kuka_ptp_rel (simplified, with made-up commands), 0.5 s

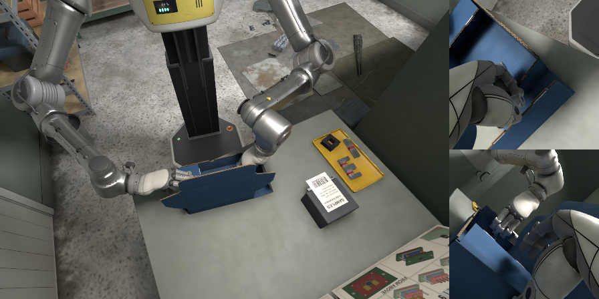R joints 33 45 -45 88 133 -41 -97, 611 -102 86, 26 61 -75, -1 78 63, 68, tips 11 5 134, 24 91 135, 6 88 135, -11 88 131. L joints 40 32 -48 100 56 -91 -42, 591 159 73, 12 46 -88, 14 87 47, 0, tips 26 -84 111, 22 -94 113, 5 -91 120, -14 -85 114. Torso joints 879. Base. Camera 896 -21 766, -51 9 -86, 22 97 -3

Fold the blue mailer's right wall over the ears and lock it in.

R: PTP_REL {A1 1.63, A2 0.58, A3 -2.42, A4 -0.07, A5 -0.11, A6 1.14, A7 -0.03}
R: GRIP(52.7)
R: SET_thumb({thumb_x 0.3, thumb_y 8.7, thumb_z -0.1})
R: SET_index({index_x -0.1, index_y -5.6, index_z -0.1})
R: SET_middle({middle_x 0.0, middle_y -4.0, middle_z -0.4})
R: SET_ring({ring_x -0.1, ring_y -6.3, ring_z 0.0})
L: SET_thumb({thumb_x -0.3, thumb_y 1.0, thumb_z 0.8})
L: SET_index({index_x -0.9, index_y -4.3, index_z 1.0})
